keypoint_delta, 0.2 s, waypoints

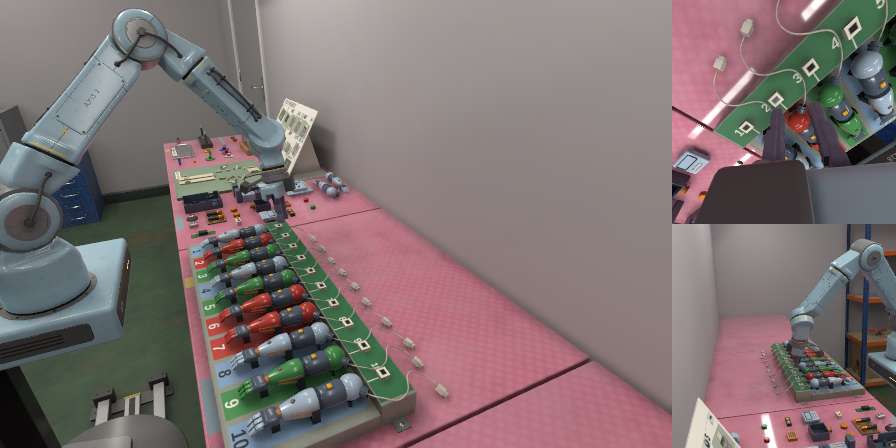R -146 408 904, 16 96 -22, -10 -20 -97, 26. Base. Camera 492, -1 44 90, 100 3 0

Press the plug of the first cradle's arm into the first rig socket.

R516513528514494478502494490 B500500500
